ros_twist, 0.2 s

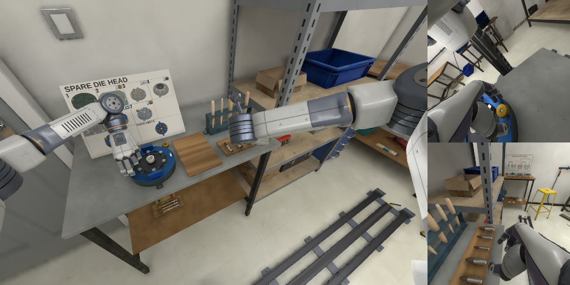R 609 -135 969, 55 17 -82, 30 -95 0, 28, tips 15 17 124, 15 77 125, 6 44 74, -10 40 66, -21 39 59. L 512 314 903, 0 0 -100, 89 46 0, 50, tips 13 -14 124, 24 -78 125, 6 -79 125, -10 -40 66, -21 -39 59. Base. Head 0 43. Camera 132 0 1381, 73 0 -68, 0 -100 0

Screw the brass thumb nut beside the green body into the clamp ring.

right_twist: {linear: {x: 0.000, y: 0.000, z: 0.000}, angular: {x: 0.00, y: 0.00, z: 0.00}}
right_gripper: {position: 0.028}
right_thumb: {thumb_x: 0.000, thumb_y: 0.000, thumb_z: 0.000}
right_index: {index_x: 0.000, index_y: 0.000, index_z: 0.000}
right_middle: {middle_x: 0.000, middle_y: 0.000, middle_z: 0.000}
right_ring: {ring_x: 0.000, ring_y: 0.000, ring_z: 0.000}
right_little: {little_x: 0.000, little_y: 0.000, little_z: 0.000}
left_twist: {linear: {x: 0.003, y: -0.003, z: 0.026}, angular: {x: 0.00, y: 0.00, z: 0.61}}
left_gripper: {position: 0.040}
left_thumb: {thumb_x: 0.003, thumb_y: -0.020, thumb_z: 0.000}
left_index: {index_x: 0.000, index_y: 0.028, index_z: 0.000}
left_middle: {middle_x: 0.000, middle_y: 0.025, middle_z: 0.000}
left_ring: {ring_x: 0.000, ring_y: 0.000, ring_z: 0.000}
left_little: {little_x: 0.000, little_y: 0.000, little_z: 0.000}
cmd_vel: {linear: {x: 0.000, y: 0.000}, angular: {z: 0.00}}
head: {pan: 0.00, tilt: 0.00}
